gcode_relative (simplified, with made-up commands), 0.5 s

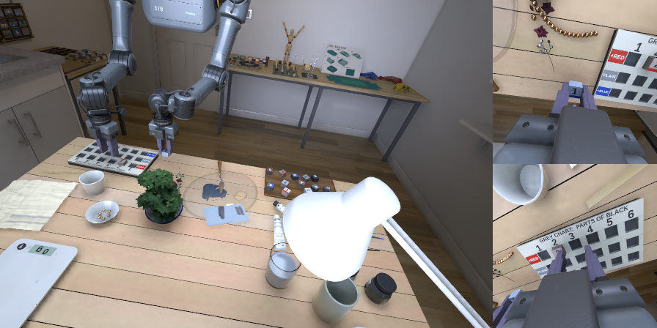R 523 -125 71, 0 0 -100, -22 -97 0, 38. L 460 70 71, 0 0 -100, -4 -100 0, 24. Base. Camera 1199 401 616, -80 -1 -59, -10 99 13

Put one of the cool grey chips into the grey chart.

T1 G91 G1 X-0.1 Y-87.7 Z-0.1 A-0.2 B0.0 C-14.3 S38.2
T2 G91 G1 X-20.3 Y-91.3 Z-4.5 A0.0 B0.0 C0.0 S0.0
